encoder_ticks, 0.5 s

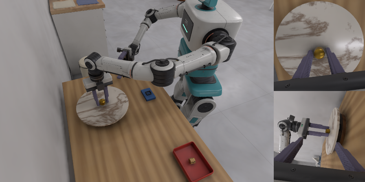R joints 67 37 -104 91 -129 -28 -74, 516 56 119, 34 94 0, 0 0 -100, 100. L joints 89 33 -96 61 -87 84 -36, 595 269 73, 0 0 -100, -90 -44 0, 41. Torso joints 395. Base. Camera 423 869 746, -1 -71 -71, -100 2 0
2805,2464,860,3079,579,1724,1203,100,3062,2418,953,2737,1054,3001,1642,41,395,0,0,2048

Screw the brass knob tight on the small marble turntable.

2804,2463,858,3077,580,1722,1201,100,3068,2422,936,2743,1065,2987,2421,41,396,0,0,2048
